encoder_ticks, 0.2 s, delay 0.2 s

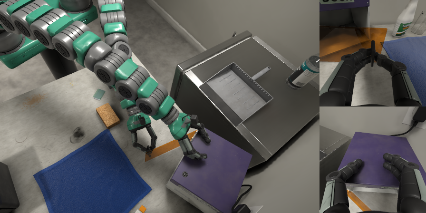R joints -8 25 0 7 -6 5 88, 1069 -87 192, 88 9 -46, 17 -98 14, 48, tips 0 -33 145, 12 32 147, -12 32 146. L joints 27 28 -35 6 -56 4 157, 912 -179 73, 80 -42 -43, -47 -89 0, 0, tips 0 6 144, 12 -2 143, -12 -7 146. Camera 1036 -375 804, -25 44 -86, 79 61 9
1962,2329,2048,2127,1978,2107,3046,48,0,-33,145,12,32,147,-12,32,146,2356,2368,1654,2111,1405,2097,3830,0,0,6,144,12,-2,143,-12,-7,146

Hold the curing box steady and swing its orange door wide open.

1967,2333,2044,2124,1985,2110,3042,52,0,-37,146,12,32,147,-12,33,147,2344,2289,1658,2185,1572,2000,3805,0,0,1,142,12,-2,144,-12,-1,144
